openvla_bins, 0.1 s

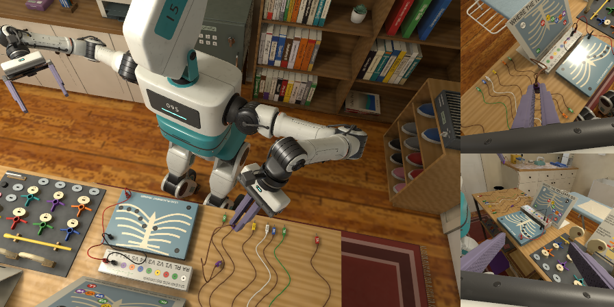R -647 -184 1038, 49 87 -2, -83 46 -31, 128. L 18 187 792, -43 72 55, -61 -68 41, 11. Base. Camera 1145, 2 -53 -84

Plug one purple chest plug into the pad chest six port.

128 128 128 128 128 128 255 118 132 138 126 129 137 0 128 128 128
